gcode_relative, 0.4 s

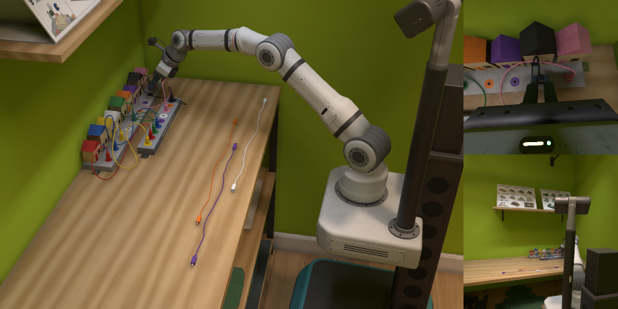R 846 -237 62, 58 4 -82, 8 -100 0, 10. Base. Camera 44 1519 1080, 23 -79 -57, -96 -27 -1

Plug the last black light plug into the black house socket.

G91 G1 X1.1 Y-0.1 Z-11.1 A0.0 B0.0 C0.0 S0.0
